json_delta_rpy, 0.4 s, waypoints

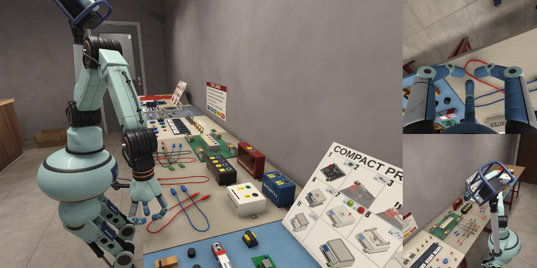R 221 -486 43, -1 -1 -100, 78 63 -1, 20, tips 0 -18 132, 16 9 132, -16 9 132. Base. Camera 242 -1034 499, 25 91 -33, 96 -27 -1

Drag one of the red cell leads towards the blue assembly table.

{"arm": {"position": {"x": -1.1, "y": -1.4, "z": -40.2}, "rotation": {"roll": 0.0, "pitch": -0.3, "yaw": -3.6}, "thumb": {"thumb_x": 0.0, "thumb_y": 0.3, "thumb_z": 0.0}, "index": {"index_x": 0.1, "index_y": 0.0, "index_z": -0.1}, "middle": {"middle_x": 0.4, "middle_y": -0.3, "middle_z": 0.0}}, "base": {"forward": 0.0, "left": -0.1, "turn_left": 0.0}}
